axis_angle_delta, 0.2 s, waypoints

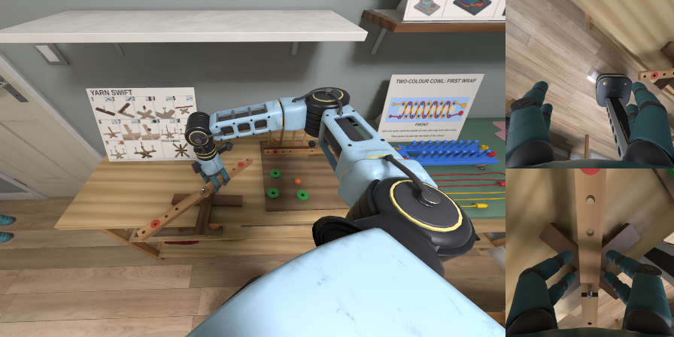R 472 -145 93, 0 0 -100, -99 -14 0, 45, tips 19 -30 131, 19 30 131, -19 30 131, -19 -30 131. L 468 313 282, 0 0 -100, 0 -100 0, 112, tips 19 66 131, 19 -66 131, -19 -66 131, -19 66 131. Base. Head -37 51. Camera 116 -45 584, 51 -38 -78, -60 -80 0

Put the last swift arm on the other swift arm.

right position: -0.6 -1.0 3.0; rotation: -0.04 0.06 -1.00 1.0; gripper: 4.5; thumb: 0.0 0.0 0.0; index: 0.0 0.0 0.0; middle: 0.0 0.1 0.0; ring: 0.0 -0.1 0.0
left position: 0.0 0.0 0.0; rotation: 0.64 -0.77 0.00 0.1
base: 0.0 0.0 0.0
